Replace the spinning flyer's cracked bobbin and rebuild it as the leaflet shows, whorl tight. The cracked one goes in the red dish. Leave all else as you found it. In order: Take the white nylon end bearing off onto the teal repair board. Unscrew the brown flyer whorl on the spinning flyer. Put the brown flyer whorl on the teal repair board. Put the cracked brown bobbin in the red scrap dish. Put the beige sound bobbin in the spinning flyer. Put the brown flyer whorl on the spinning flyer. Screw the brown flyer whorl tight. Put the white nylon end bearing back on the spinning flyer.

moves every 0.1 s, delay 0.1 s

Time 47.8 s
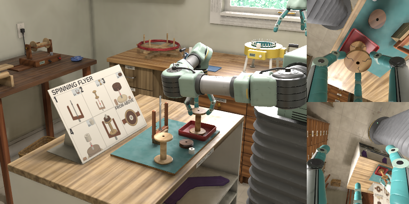C521 R656582685500600500433500426142t500418647i571541647m429541647e719539657 L547655633500600500417500445067t500542646i536479646m464480646e520603569

L499488497t500504500i503498500m497498500
L497477493t500508500i507496500m493495500
L489469481
L480466467
L471470454
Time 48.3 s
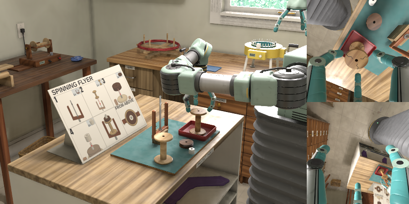C521 R656582685500600500433500426142t500418647i571541647m429541647e719539657 L544648629500600500417500445083t500550646i543475646m457475646e517598565

L466476446
L463484441
L462489439
L461493438
L461495438
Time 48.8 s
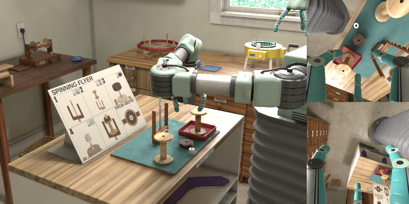C521 R656581684500600500433500426142t500418647i571541647m429541647e719539657 L530641608500600500417500445084t500550646i543475646m457475646e508594542

L461497438
L462499438
L464501441
L467504445
L470511451
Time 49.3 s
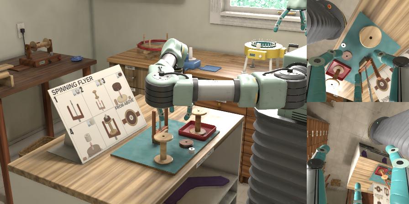C521 R656581684500600500433500426142t500418647i571541647m429541647e719539657 L516641585500600500417500445084t500550646i543475646m457475646e506593516

L474517458
L482521471
L490521483
L496515493
L499508497500500500500
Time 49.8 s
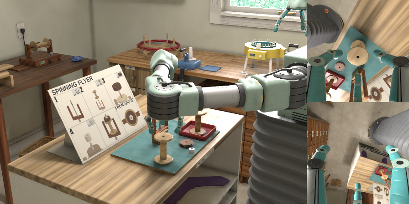C521 R656581684500600500433500426142t500418647i571541647m429541647e719539657 L508649574500600500417500445084t500550646i543475646m457475646e508596504

L501503499
hold
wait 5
L501499500
hold
hold
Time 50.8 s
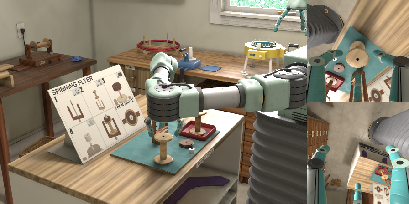C521 R656581684500600500433500426142t500418647i571541647m429541647e719539657 L509650574500600500417500445084t500550646i543475646m457475646e508597504

hold
L501503502t500499500i499501500m501501500
L502508504
L501514504
L501517502
L501515500
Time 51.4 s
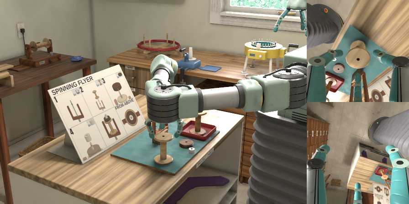C521 R656581684500600500433500426142t500418647i571541647m429541647e719539657 L509653576500600500417500445083t500550646i542475646m457476646e507599505

L501510499t500496500i496502500m504502500
L501506499t500488500i490506500m511506500
Lt500488500i490506500
Lt500498500i497502500m503502500
L500497499t500495499i492505498m508505498
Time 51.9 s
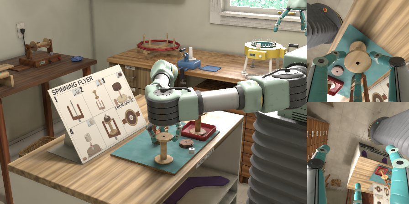C521 R656581684500600500433500426142t500418647i571541647m429541647e719539657 L509656576500600500417500445066t500541647i536480646m464479647e508600505

L501488499t500488497i484509495m516509495
L500476499t500484496i480511494m520512494
L500459499m519511494
L501445499
L501435501
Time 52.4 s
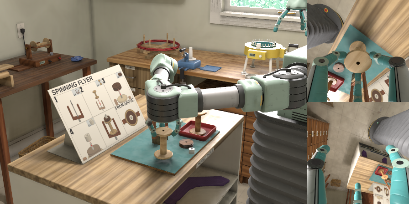C521 R656581684500600500433500426142t500418647i571541647m429541647e719539657 L509647576500600500417500445063t500540646i534481646m466481646e507595506

L501431505
L501431511
L500432518
L500438530
L499445541
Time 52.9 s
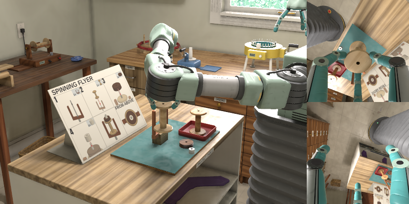C521 R656581684500600500433500426142t500418647i571541647m429541647e719539657 L508619583500600500417500445063t500540646i534481646m466481646e507580513

L499452550
L499457555
L499459557
L499462558
L499471554
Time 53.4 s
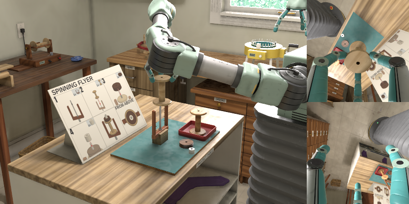C521 R656582685500600500433500426142t500418647i571541647m429541647e719539657 L508605602501600499417500445063t500540646i534481646m466481646e511567535

L499483547
L499498533
L499508519
L499511507
L499509501
